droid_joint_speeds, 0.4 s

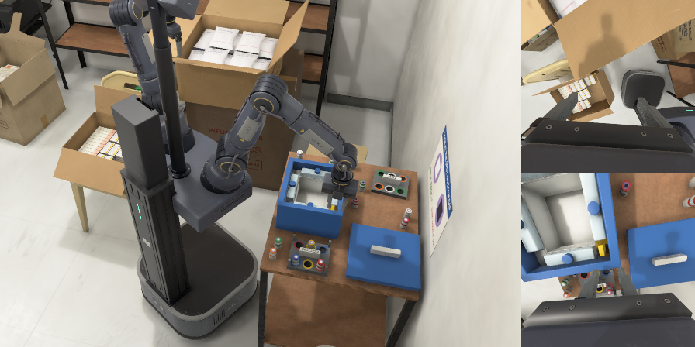R joints 49 5 -14 106 -11 52 -85, 213 -546 176, -1 -1 -100, 47 -88 1, 35. L joints 28 -2 -4 98 -18 74 -29, 311 455 292, 0 0 -100, 0 -100 0, 110. Torso joints 512. Base. Camera -754 -1111 1436, 51 48 -72, 71 -71 2

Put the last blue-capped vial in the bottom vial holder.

[-0.47, 0.20, 0.19, -0.12, -0.20, 0.09, 1.23, 0.68, 0.00, 0.00, 0.00, 0.00, 0.00, 0.00, 0.00, 0.00, 0.000, 0.000, 0.000, 0.000]
